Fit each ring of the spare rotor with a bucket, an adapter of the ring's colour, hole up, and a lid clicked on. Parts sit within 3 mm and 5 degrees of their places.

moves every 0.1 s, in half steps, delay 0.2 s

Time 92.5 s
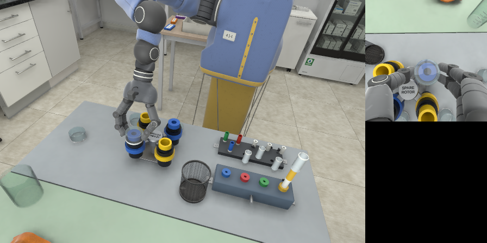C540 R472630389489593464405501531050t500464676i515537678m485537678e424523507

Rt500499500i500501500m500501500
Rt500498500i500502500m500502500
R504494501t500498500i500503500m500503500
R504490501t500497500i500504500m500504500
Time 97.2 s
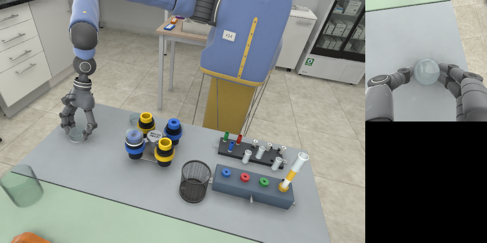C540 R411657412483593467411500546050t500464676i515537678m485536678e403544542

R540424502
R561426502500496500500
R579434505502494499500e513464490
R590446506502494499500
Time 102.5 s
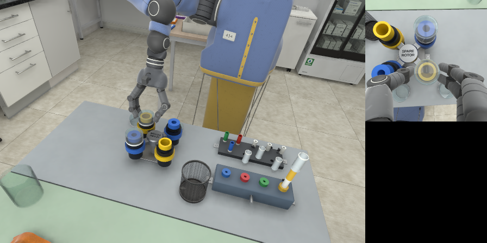C540 R479632416489594467406500533054t500462676i515538678m485538678e418522519

R503472503t500488500i500511500m500511500
R500454506i500509500m500509500e500480519
R489442524e494476540
R475440548502502499500e484482562
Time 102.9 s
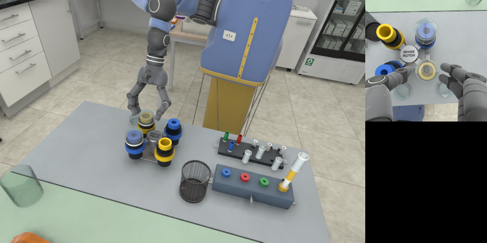C540 R479629416489594467406500533063t500457676i515543678m485543678e418521520

R462468573504504499500e468504579
R453504586504504499500e461524583
R455542583504504499500
R463564570504504499500
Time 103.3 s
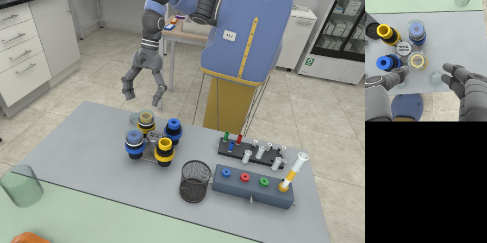C540 R474619425489594468406500534077t500449676i515549678m485548678e415517532

R479582546504504501500
R491586526504504501500e482546502
R500576513e489538491
R502554506e490530495
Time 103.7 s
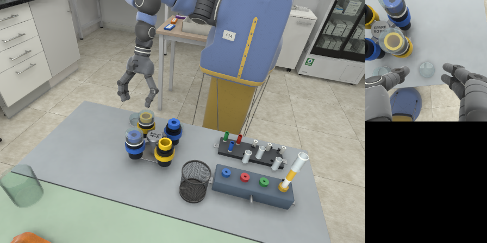C540 R465632439489595470407501537077t500449676i515549678m485549678e407526543

R501528504
R501510504
R503500501
hold
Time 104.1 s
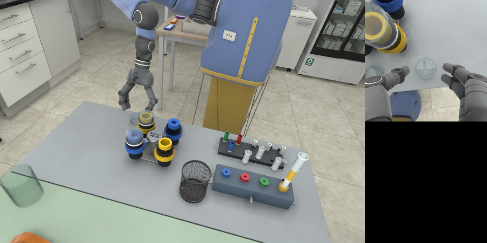C540 R465645441488595471407500538077t500449676i515549678m485549678e406532541

hold
hold
R504516499t500505500i500496500m500496500
R506534498i500495500m500495500
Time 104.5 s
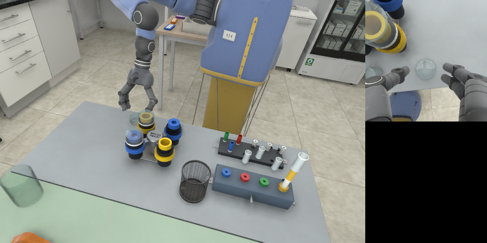C540 R465646441488595471407500538077t500449676i515549678m485549678e406532541

R504542499t500505500i500495500
R504538499t500505500i500495500m500495500
R503530501t500505500i500495500m500495500
R503518501t500504500i500495500m500495500
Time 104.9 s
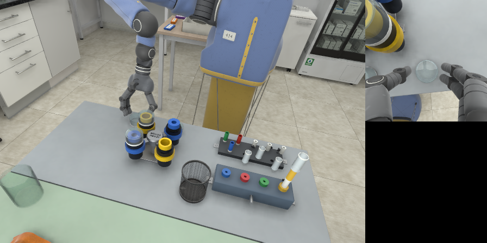C540 R465653440488595472407500538068t500454676i515545678m485544678e406536538

R503506503t500504500i500495500m500495500
Rt500504500i500495500m500495500
R503498501t500504500i500495500m500495500
Rt500500501i500495500m500500501
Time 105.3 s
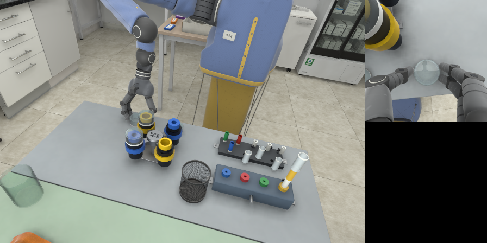C540 R465657440488595471407500538057t500459676i515539678m485539678e405538537

Rt500503500i500498500m500498500
Rt500513497i500492498m500490498
Rt500523494i500485496m500483496
Rt500525492i500482495m500481495
Rt500525492i500481495m500480495
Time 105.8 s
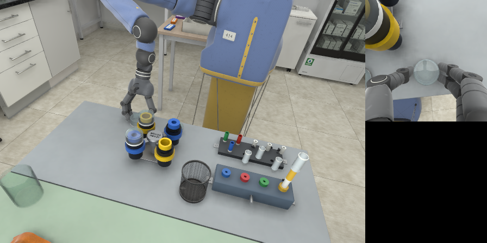C540 R465657440488595471407500538052t500462676i515536678m485536678e405539537

Ri500480495
R503494501t500524493
R503476501e501488510
R504452501e501478516
R506424500e503468522
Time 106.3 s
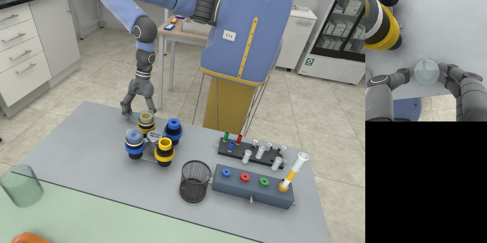C540 R465657440488595471407500538050t500463676i515536678m485536678e405539537

R508402498e507456523
R514392491500498500500e512448519
R522388483500494500500e518446509
R535396472501492502500
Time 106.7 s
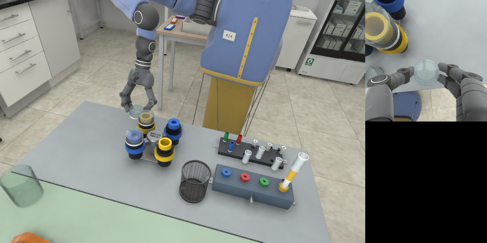C540 R465643440488595471407500538050t500463676i515536678m485536678e406531541

R551406461503490501500
R569436447502488499500
R580462435500488500500e544464426
R588490433500488500500e550474411
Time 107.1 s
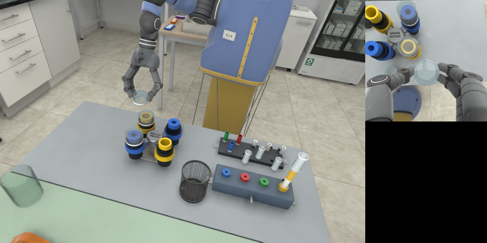C540 R472621435490595471405500532050t500463676i515536678m485536678e412519538

R590502432500488500500e549486407
R589508435500488500500e547496410
R582508439500490500500e546498419
R565510453500492500500
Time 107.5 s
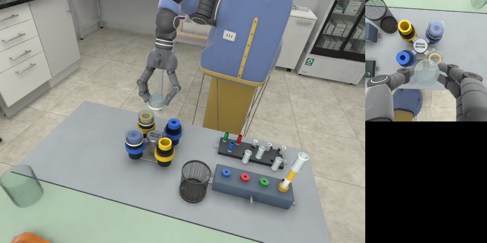C540 R488617422492595471403500525050t500463676i515536678m485536678e423512520

R546510467497494499500
R524512484
R508512498
R501508502
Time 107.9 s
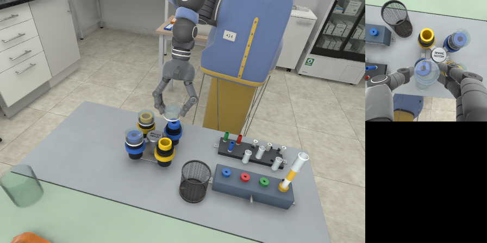C540 R504620410494595471402499518050t500463676i515536678m485536678e432511505

R503504501
hold
hold
hold
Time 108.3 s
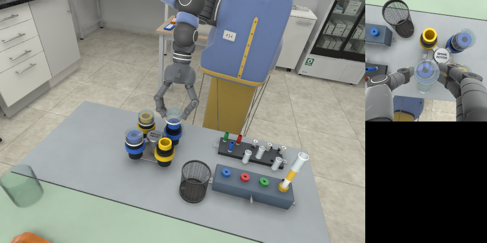C540 R504622409494595470402500518050t500463676i515536678m485536678e432513504

hold
R504504501503500501500
R507512502
R506524500
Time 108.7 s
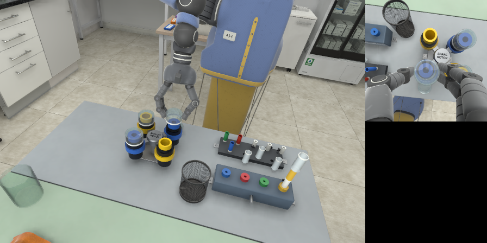C540 R505623409494595470402500518050t500463676i515536678m485536678e432513504

R504532501
R503530501
R503518501
R503506501
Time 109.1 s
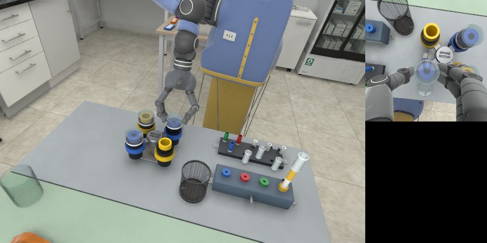C540 R505629409494596471402499518050t500463676i515536678m485536678e432515501

hold
hold
R503508503e503506495
R503520501e500510494
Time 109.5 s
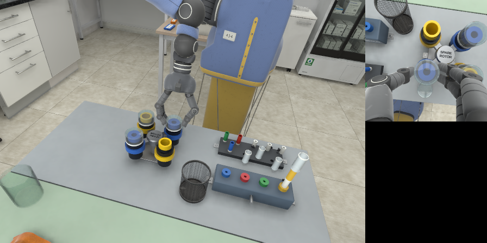C540 R505631409494596471402499518050t500463676i515536678m485536678e432517500

R503526501
R503528501
R503528501
R503526501
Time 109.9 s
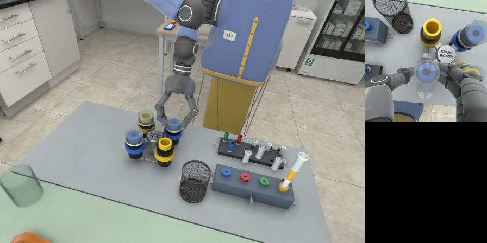C540 R505632409494595470402499518050t500464676i515536677m485536678e432517500

R503512501
R503498501
R503492501
R503488501
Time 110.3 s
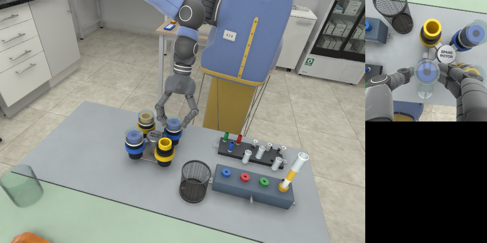C540 R505632409494595471402499518050t500464675i515536677m485536677e432517499

R503488503
hold
hold
hold
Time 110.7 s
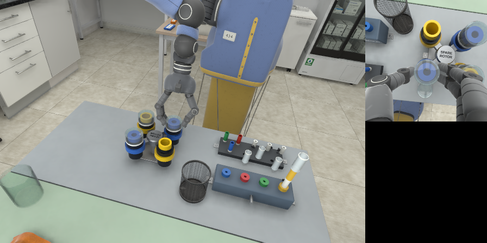C540 R505631409494596471402499518050t500463676i515536678m485536678e432517500

hold
R503502501t500518495i500485497m500485497
R503506501t500506499i500495499m500495499
Rt500499500i500501500m500501500
Rt500498500i500502500m500502500
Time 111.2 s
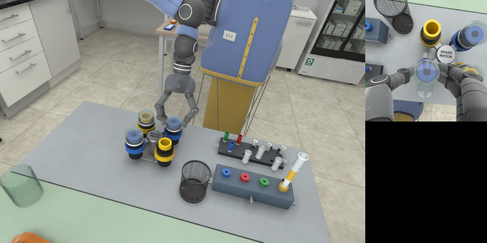C540 R505631409494596471402499518050t500463676i515536678m485536678e432517500

Rt500497500i500503500m500503500
R503492501t500496500i500504500m500504500
R503474501t500488500i500511500m500512500
R504458505t500490500m500510500
R508456525
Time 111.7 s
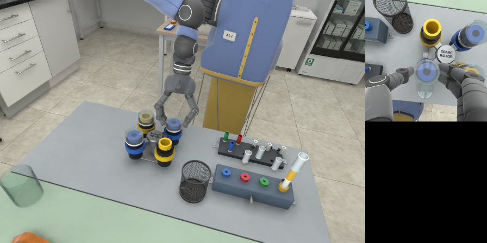C540 R505631409494596471402499518058t500459676i515540678m485540678e432517500

R510472547m500502500e490484528
R512514565e482502524
R513556569500500500500e476528512
R512576565e473546502
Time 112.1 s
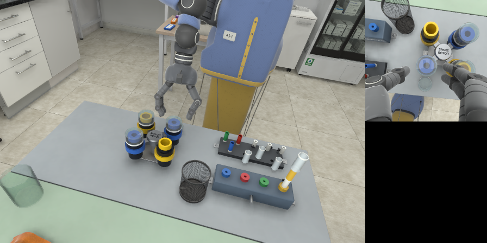C540 R506624414494595471402499518077t500450676i515549678m485549678e431513505

R512574559499500498500e475546501
R511562543e482538497
R508546527
R505528511
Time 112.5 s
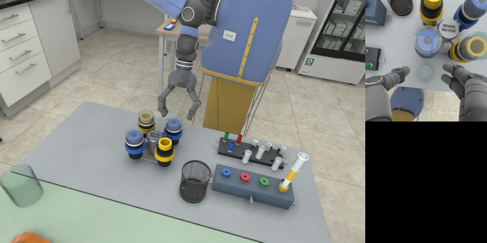C540 R508638428494595470402500518077t500450676i515549678m485549678e427519506

R503512503
hold
hold
R503496501498500501500
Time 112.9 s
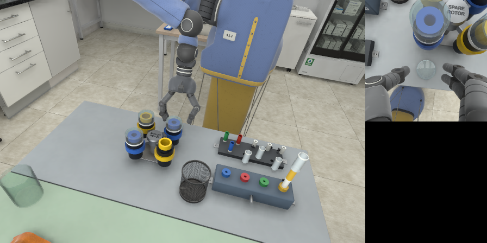C540 R508646431495595470402500518077t500450676i515549678m485549678e426523504

hold
R503498501
R503502501t500505500i500496500m500496500
R503516501i500495500m500495500
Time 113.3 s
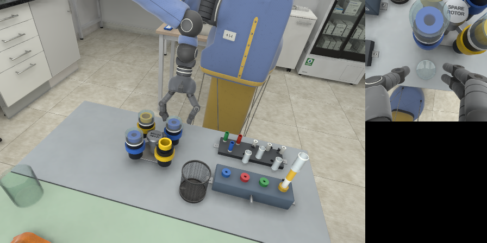C540 R508645431495595470402500518077t500450676i515549678m485549678e426523504

R504532499t500505500i500495500m500495500
R504540499t500505500i500495500m500495500
R503540501i500495500m500495500
R503530501t500504500i500495500m500495500
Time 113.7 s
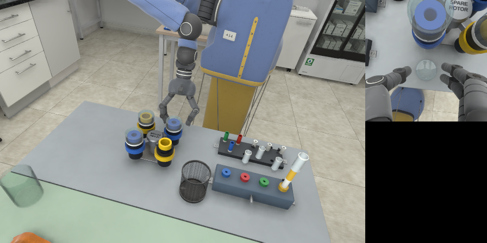C540 R508649431495595470402500518069t500454676i515545678m485545678e426526503

R503520501t500504500i500495500m500495500
Rt500504500i500495500m500495500e498506501
R504500501t500504500i500495500m500495500
Rt500504500i500495500m500495500
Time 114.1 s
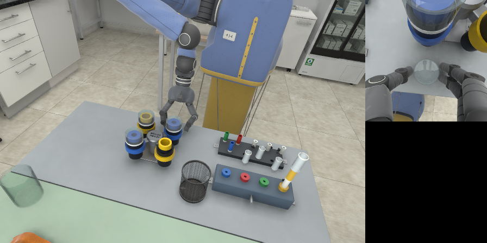C540 R508657431495595470402500518058t500459676i515540678m485540678e425531500

R503498501t500500501i500499500m500499500
Rt500509499i500494499m500493499
Rt500519495i500487497m500487497
Rt500525492i500482495m500481495
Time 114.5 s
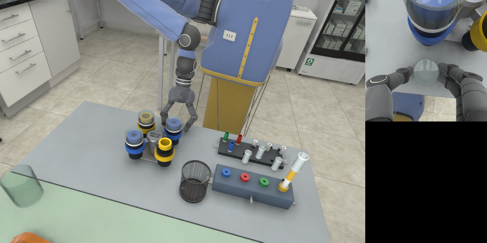C540 R509657431494595470402500518053t500461676i515536678m485537678e426531500

Ri500482495
Rt500524493i500480495m500479495
hold
R503494501
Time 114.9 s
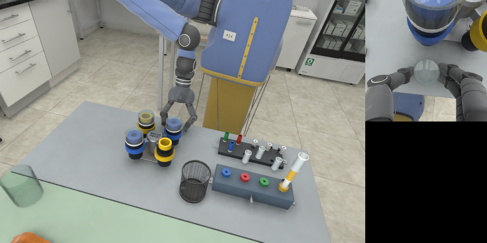C540 R508657431495595470402500518050t500463676i515536678m485536678e426531500

R503476501
R503454501
R504428501
R504408501e502446535
R503396501e504438541
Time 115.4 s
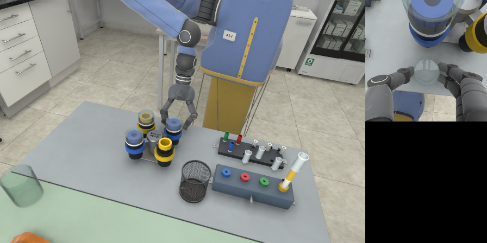C540 R508652431495595469402500518050t500464676i515536678m485536678e426528502

R502388499e504440545
R500390492e503446543
R498396480e508452533
R493410452
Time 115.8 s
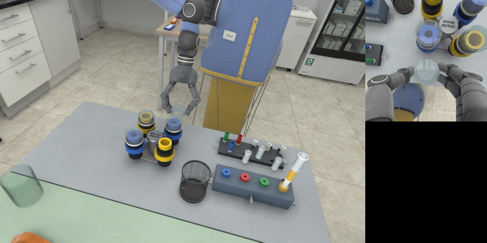C540 R509634431495595469402500518050t500464676i515536678m485536678e427515510

R488432428
R482468409
R479496400501502502500e522510456
R480516395e525518446
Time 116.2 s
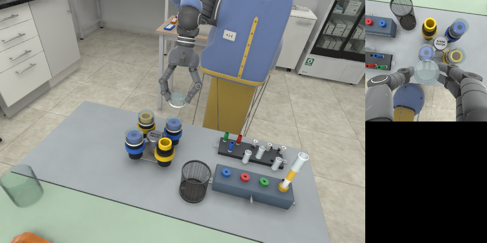C540 R507613421495595470402500518050t500464676i515536678m485536678e430506512

R481522397e523524447
R480524402e521528447
R482522409e520528450
R487522431e515526460
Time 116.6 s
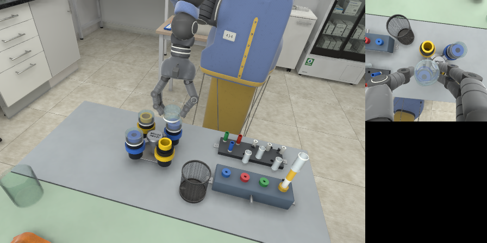C540 R502615399494596471402500518050t500464676i515536678m485536678e436509502

R493520452e510522472
R497518478
R500514494
R503508501
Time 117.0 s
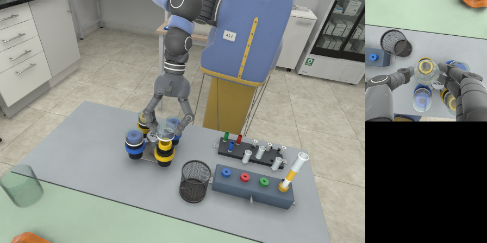C540 R499619385494596471402500518050t500464676i515536678m485536678e440513493

R503504503
hold
R504500501
hold
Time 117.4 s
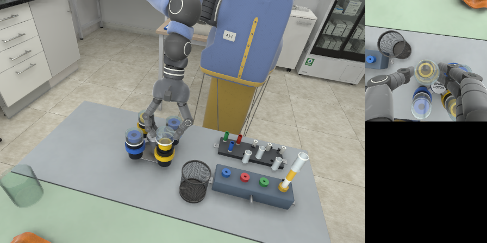C540 R498622383494595470402499519050t500464676i515536678m485536678e440515492

hold
R504504501
R508512500503500501500
R508524500
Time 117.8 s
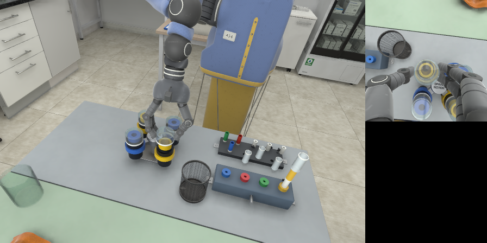C540 R498622383494595470402499519050t500464676i515536678m485536678e440515492

R506532500
R503528501
R501518502
hold
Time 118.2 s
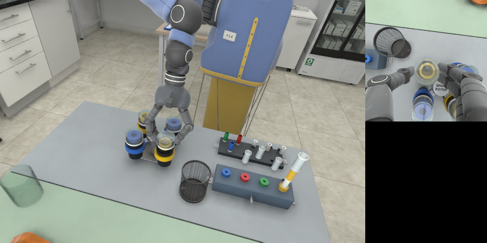C540 R499628382493596471402499519050t500464676i515536678m485536678e441517489

R503506503
hold
hold
R503490501
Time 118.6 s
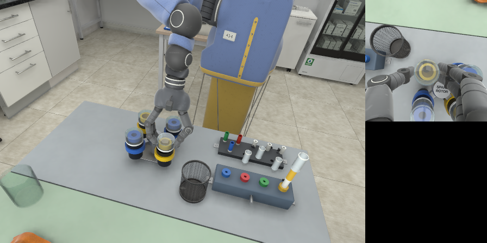C540 R499630383493595471402498519050t500463676i515535678m485536678e441518489

R503476501
R503468501
R503470503
R503478503
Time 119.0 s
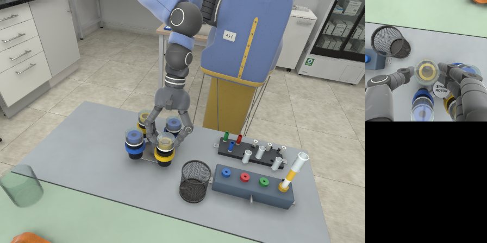C540 R499629382493595471402498519050t500463676i515535678m485536678e441518489

hold
R502496499
hold
hold
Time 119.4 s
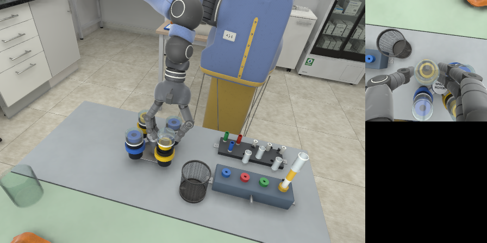C540 R499624383493595471402499519050t500463676i515535678m485536678e441516491

hold
R501500504
R499506503503500501500
R499518503
